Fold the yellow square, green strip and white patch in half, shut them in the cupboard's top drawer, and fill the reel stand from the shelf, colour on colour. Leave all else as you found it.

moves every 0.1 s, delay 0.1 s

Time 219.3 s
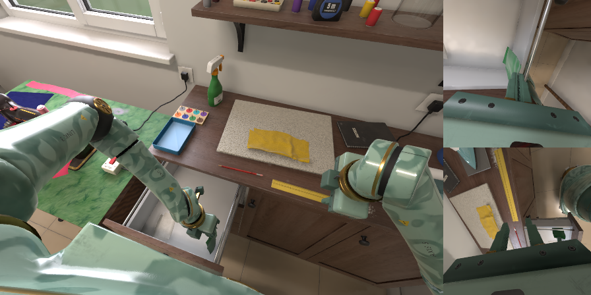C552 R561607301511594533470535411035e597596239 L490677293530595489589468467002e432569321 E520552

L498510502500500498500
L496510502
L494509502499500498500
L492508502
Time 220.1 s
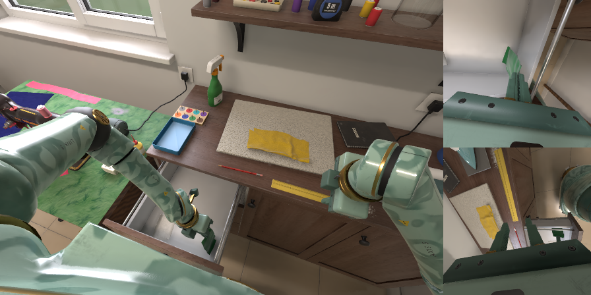C552 R561607301511594533470535411035e597596239 L485685295534593488587464468002e428574318 E520552

L491507503499500499500
L491507503500500498500
L491507503500500498500
L491507503
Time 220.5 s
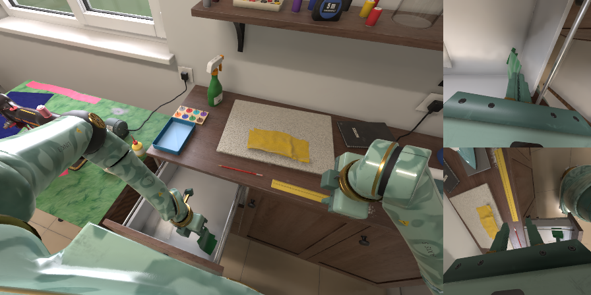C552 R561607301511594533470535411035e597596239 L481688296536592487587461468002e425575317 E520552

L491508503499500499500
L491508503
L491507503500500498500
L490507503500500498500
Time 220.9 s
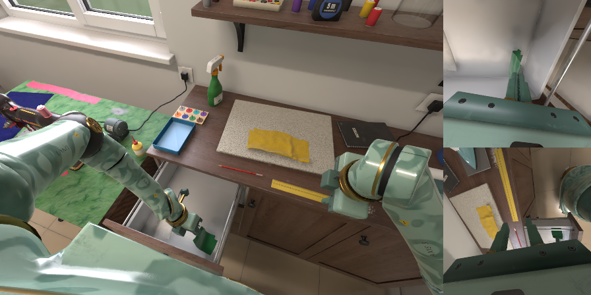C552 R561607301511594533470535411035e597596239 L478691298538591486586460469002e424577316 E520552

L490507503
L491507503499500499500
L492508503499500498500
L492508503
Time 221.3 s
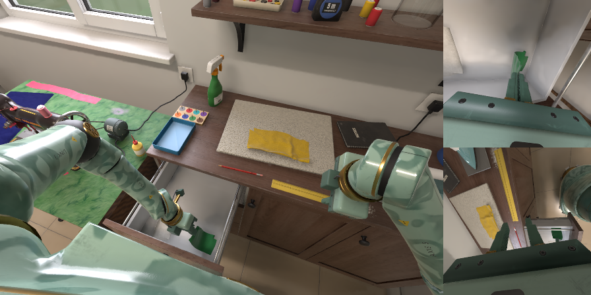C552 R561607301511594533470535411035e597596239 L474695299540591485585457469002e422579314 E520552

L491507503500500499500
L491507502500500499500
L492508503500500498500
L492509503
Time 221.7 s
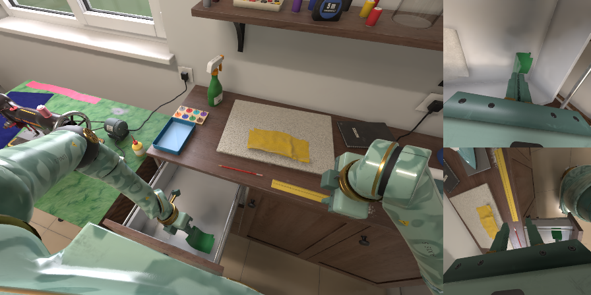C552 R561607301511594533470535411035e597596239 L470698300542590485584455469002e421581312 E520552

L491509502499500499500
L492508503499500499500
L492508503500500498500
L492508503500500498500
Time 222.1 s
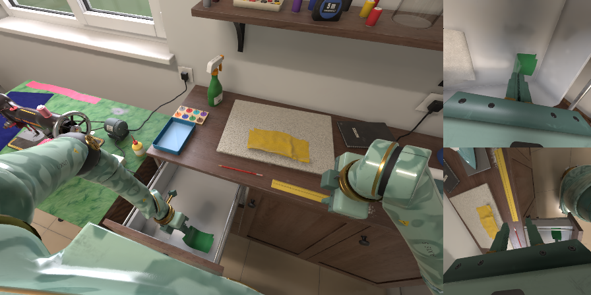C552 R561607301511594533470535411035e597596239 L467702302544588484583453470002e421584310 E520552

L491508503
L492508503500500499500
L492509502500500499500
L492509503499500499500
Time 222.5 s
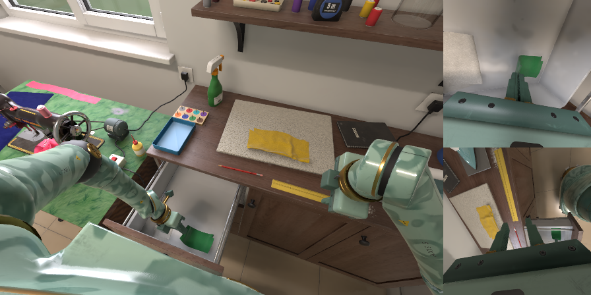C552 R561607301511594533470535411035e597596239 L463706303546587483582451470002e422587307 E520552

L492508503499500498500e501510491
L492508503e499511489
L491509502500500499500e501511489
L492508502500500499500e503511489
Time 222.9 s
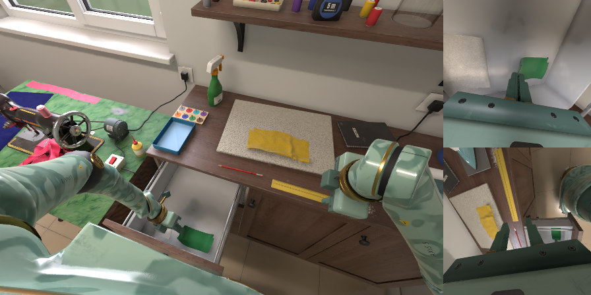C552 R561607301511594533470535411035e597596239 L460710304548586482581449471002e422591303 E520552

L493508502500500499500e504511488
L494507502500500499500e505511489
L495505501e503508491
L497503501e501505494
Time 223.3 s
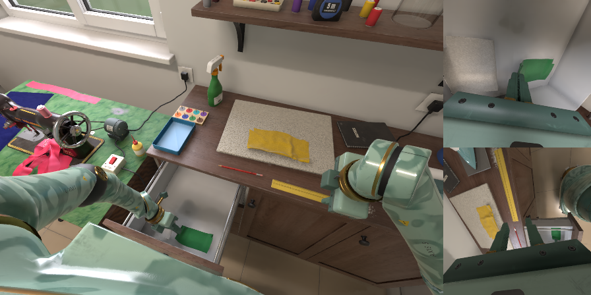C552 R561607301511594533470535411035e597596239 L457714305549585482580447471002e424596298 E520552

hold
hold
hold
L500499500500500500511
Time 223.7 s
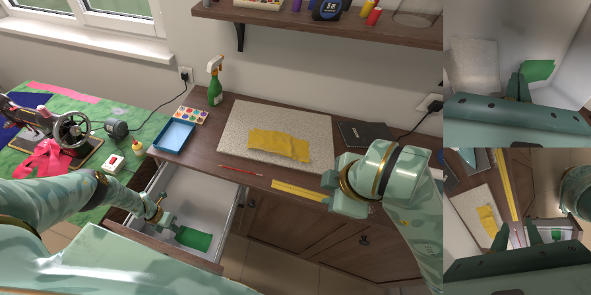C552 R561607301511594533470535411035e597596239 L456715305549585482580447471002e424598297 E520552

hold
L500500500
hold
hold
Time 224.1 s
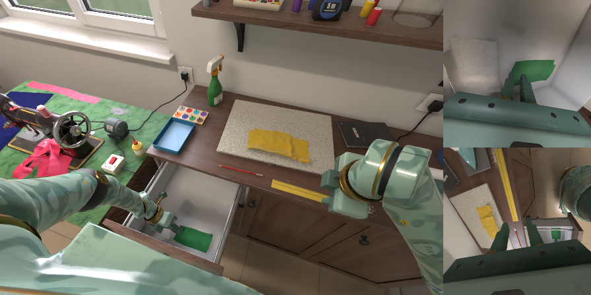C552 R561607301511594533470535411035e597596239 L456714306549585482580447471013e424598297 E520552

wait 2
L498497500
L496494501
L494492502
L494492502e488493504
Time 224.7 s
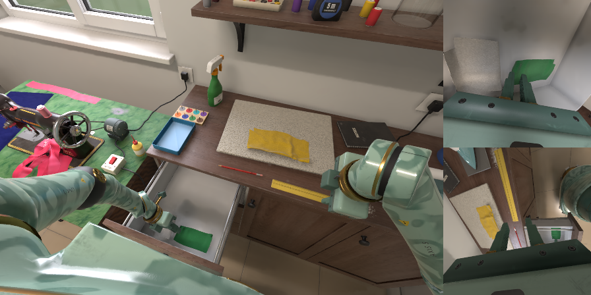C552 R561607301511594533470535411035e597596239 L455713306549585482580447471013e423596298 E520552

L493491502e487492503
L493490502e488491505
L495493501
hold
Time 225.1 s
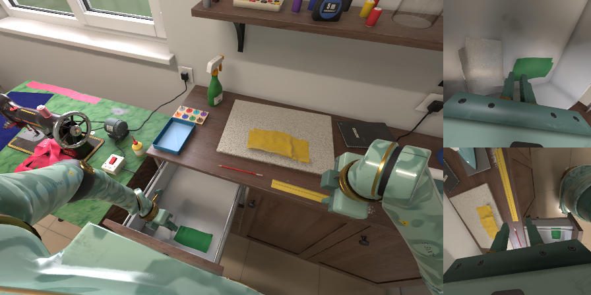C552 R561607301511594533470535411035e597596239 L452710307549585482580448471013e418592300 E520552

L500499500
hold
hold
L500498501500500501500
L501495501500500502503
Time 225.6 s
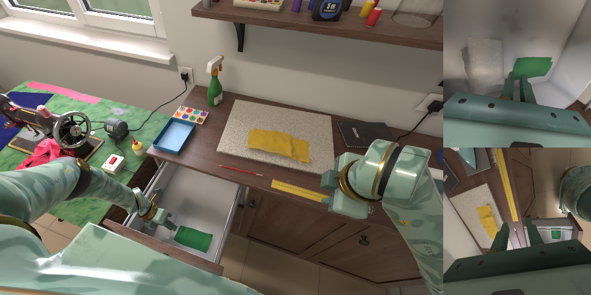C552 R561607301511594533470535411035e597596239 L452709307549585482580447471013e417592300 E520552

L501491502501500505500
L502486503503500508503
L502481505504500510500
L502478505504500511500
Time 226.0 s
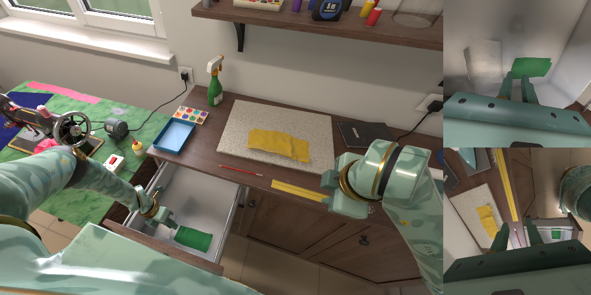C552 R561607301511594533470535411035e597596239 L452705308543589484583454469019e415586305 E520552

L500485503502500508500
L500494501501500504500
Le498500500
hold
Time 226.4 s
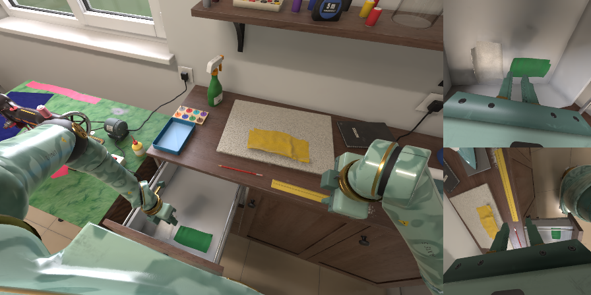C552 R561607301511594533470535411035e596596239 L452699309533594488588465468019e417577313 E520552

L499500499
Le495502497
L499500500
Le494502495
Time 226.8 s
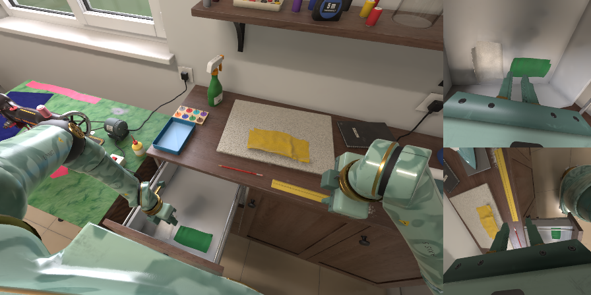C552 R561607301511594533470535411035e597596239 L453699309533594488588465468019e415577312 E520552

Le493503495
Le493503495
L500500499e493503494
L500500500500500501500e491504492
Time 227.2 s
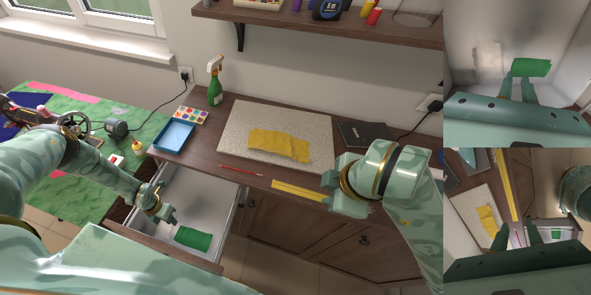C552 R561607301511594533470535411035e597596239 L453699309533594488588465468019e412578310 E520552

L499500500e489505490
L499500499e488506489
Le488507487
Le488508485
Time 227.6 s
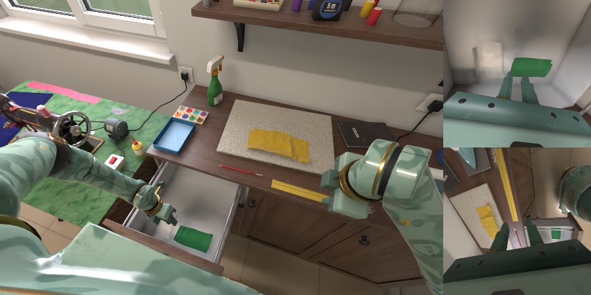C552 R561607301511594533470535411035e597596239 L453699309532594488588465468019e408580306 E520552

L499499500500500500503e488508483
L500493501501500504500e492499495
L501483504503499508504e495488507
L505475506504497510500e494484510
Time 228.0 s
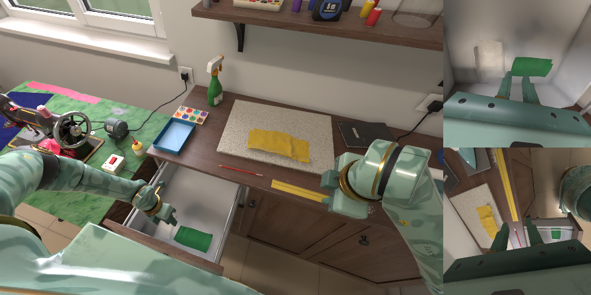C552 R561607301511594533470535411035e597596239 L453698310530595488589467468022e404582301 E520552

L507473506503496510500
L508472507503494509500
L509471506502492508500
L512470506501490507500
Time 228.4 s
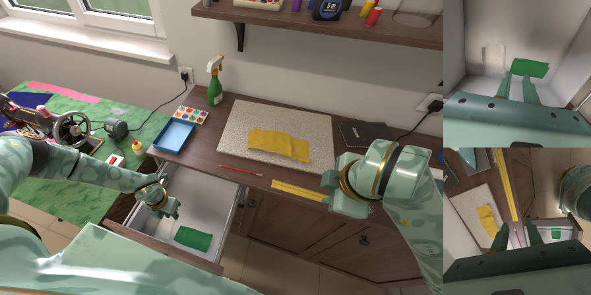C552 R561607301511594533470535411035e597596239 L455686312517598494594482472024e401576305 E520552

L514469506501489506500
L514469505501488505500
L514468505500488504500
L515470505500488504500
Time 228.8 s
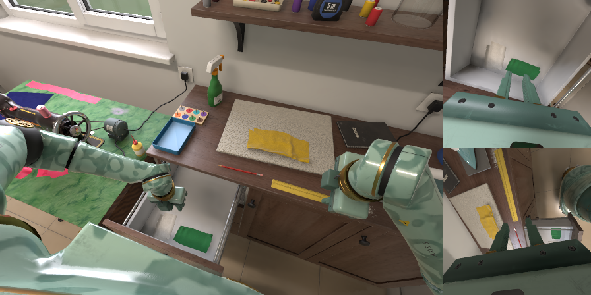C552 R561607301511594533470535411035e597596239 L460673315509600498599491488024e400571307 E520552

L516472505500488504500
L517475506501488503500e511492511
L516479507501488502500
L517483508501488501500
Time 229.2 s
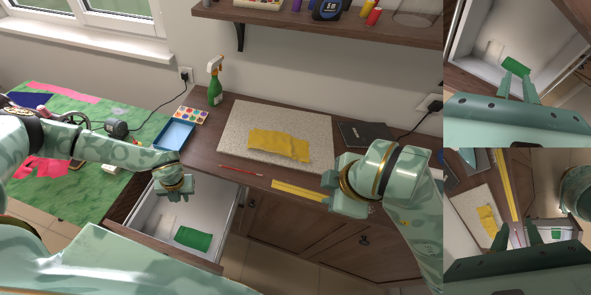C552 R561607301511594533470535411035e597596239 L467660317503600500600497506024e403568311 E520552

L518486509502487500500
L519489510502487499500
L520490510502487498500
L520491510503487497500
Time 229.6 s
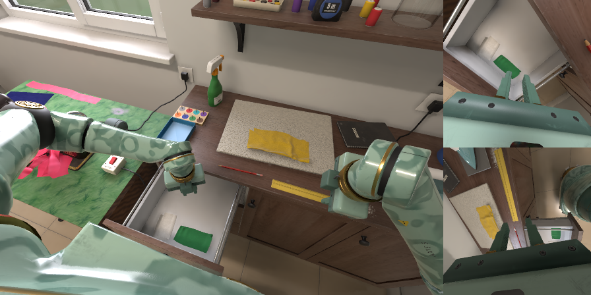C552 R561607301511594533470535411035e597596239 L475654321503600503597497525024e408567314 E520552

L519491510503488498500
L519491510502488498500
L519491511502487498500
L519491511503487498500
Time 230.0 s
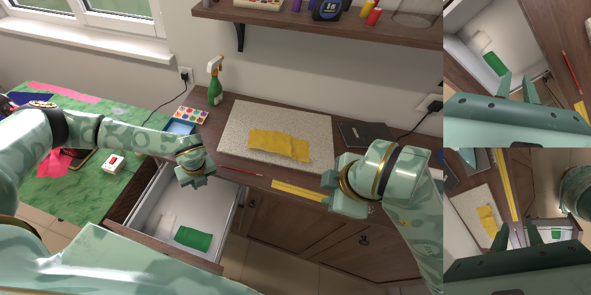C552 R561607301511594533470535411035e597596239 L483650326505600507590493543024e413569316 E520552

L519491510503487498500
L519491510503487497500
L519491511503487497500
L519491511502487498500
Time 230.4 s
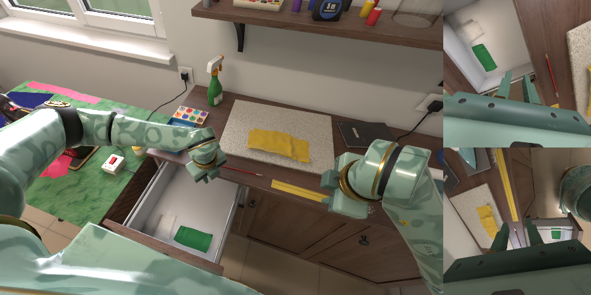C552 R561607301511594533470535411035e597596239 L492647331506599512579488560024e419570318 E520552

L520492511502488498500
L522493513503488497500
L523495514503487497500e521499506
L524496515502487497500e524494508
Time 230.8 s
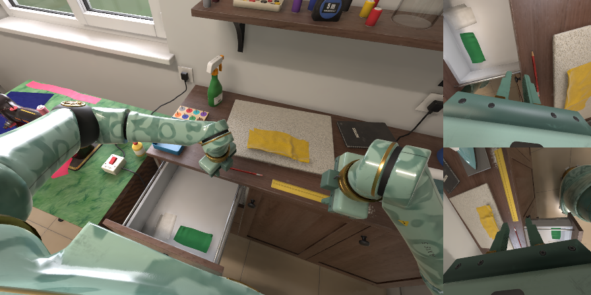C552 R561607301511594533470535411035e597596239 L500643336507598516566483573024e426571319 E520552

L525497516502488496500e524493507
L525498517503488496500e525494505
L525499518503487496500e526495504
L523499516502488496500
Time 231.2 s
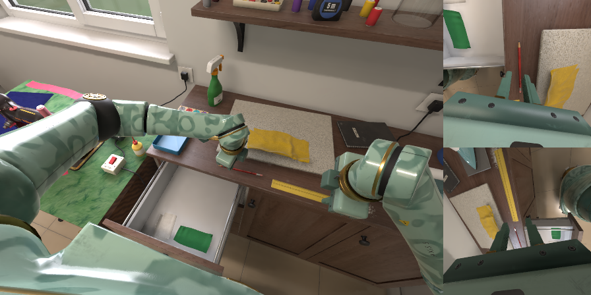C552 R561607301511594533470535411035e597596239 L511642343508598520550478584024e437569322 E520552

L521499514502490497500
L516499510502493498500
L510499506501496498500e510498500
L505499503501498499500
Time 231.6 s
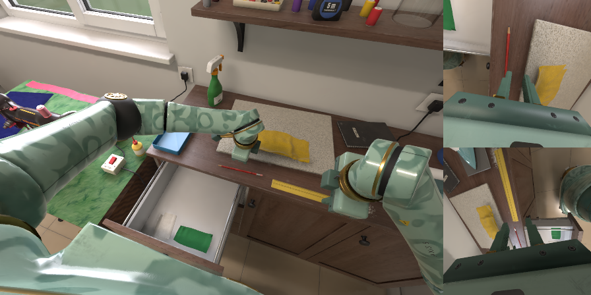C552 R561607301511594533470535411035e597596239 L520642349509597524535475590024e447569322 E520552

hold
hold
hold
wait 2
R500501500 L500499500
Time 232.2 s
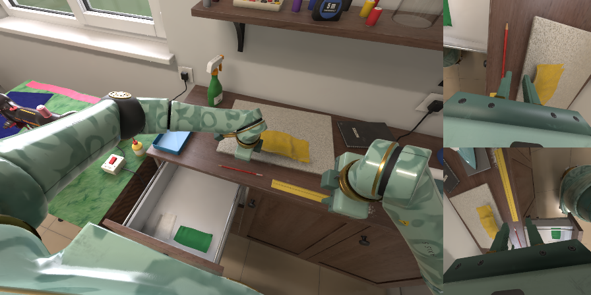C552 R561607301511594533470535411035e597596239 L522642350509596525533474590024e448568322 E520552

R500504500e501504500 Le498501502
R500506499e502506501 Le498503503
R500508499e503508502 Le497504504
R500510500e503510502 Le497504505
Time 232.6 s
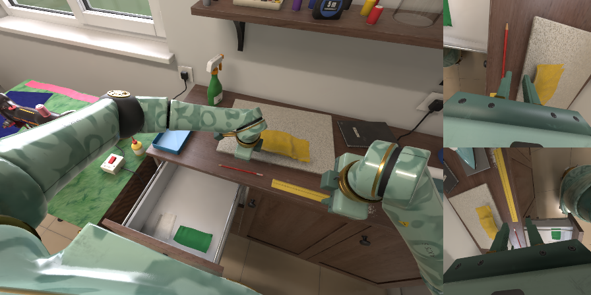C552 R561607300511594533470535411035e597596239 L521641350509596525533474591024e448567323 E520552

R500512500e503511503 Le497506506
R500514500e503513503 L500498500e497507506
R500516499e504515503 L500498500e496507507
R500517499e505516504 L500499499500499500500e497508508
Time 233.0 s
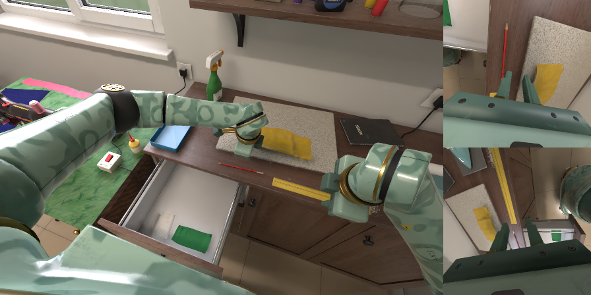C552 R561607299511594533470535411035e597596238 L521635348509596525534473590024e446564324 E520552

R500519500e505517504 Le497508508
R500520500e505518504 Le497509509
R500520500e505519504 L500499500e497509509
R499521500e505520504 Le497510509
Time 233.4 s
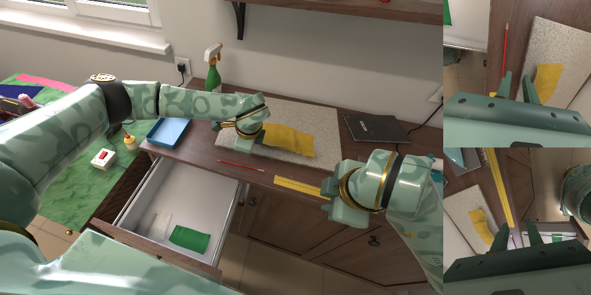C552 R560607297511594533470535411035e598595237 L520626346509596525533473591024e444560325 E520552

R500522499e505520504 Le498510509
R500522499e506520505 Le498510509
R500521500e506519506 Le498510509
R500521500e506519506 L501500500e499510509
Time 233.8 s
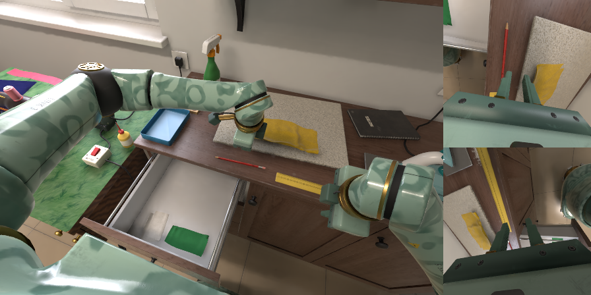C552 R559608293511594533470535411035e600594235 L519617343509596525533473591024e442555326 E520552

R500521500e507518507 Le499510509
R500519499e508516508 Le499509509
R500517499e507515507 L500499499499500500500e499509508
R500517499e505515506 L500500499e499508507
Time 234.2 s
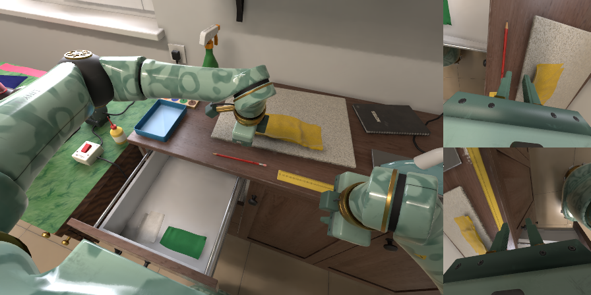C552 R557607290511594533470535411035e601593234 L518607339509596525533473591024e440549326 E520552

R500515500e504513506 Le500507506
R500514500e504512505 Le500507506
R500511500e504510505 L500500499500500500500e500506505
R500509499e503508504 Le500505504
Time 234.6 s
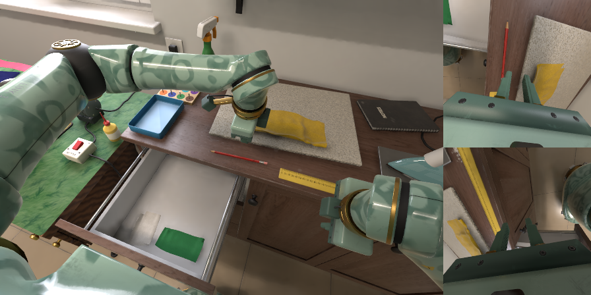C552 R556607287511594533471535411035e603591234 L516600336509597524533474591024e439545325 E520552

R500507499e502506503
R500505499e501504502 L500500500
L500501500
hold
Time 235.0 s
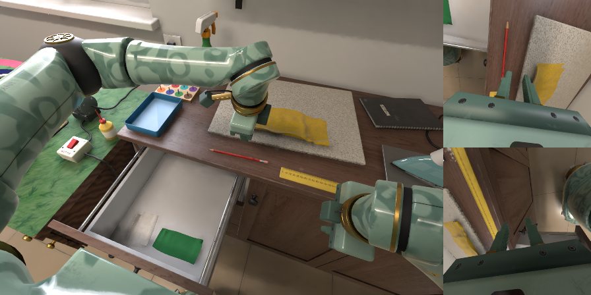C552 R556606285511594533470535411035e603590234 L516596334509596525533474591024e438543325 E520552

hold
hold
hold
R499498503 L501500501
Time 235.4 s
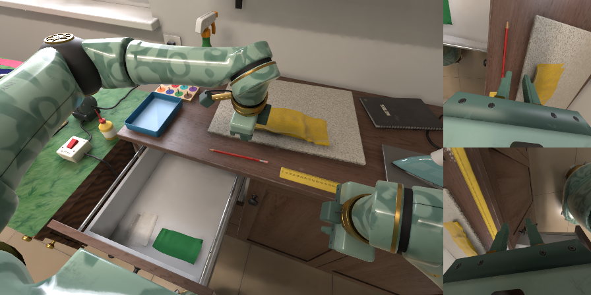C552 R556606285511594533470535411035e603591233 L516596334509597525533474591024e438543325 E520552

R500494508499501500497 L502501503499500500500
R501490515498501500500 L504502505498500500500
R501487521498501501496 L506503507497500501500
R501484525497501501500 L508504509497500501500
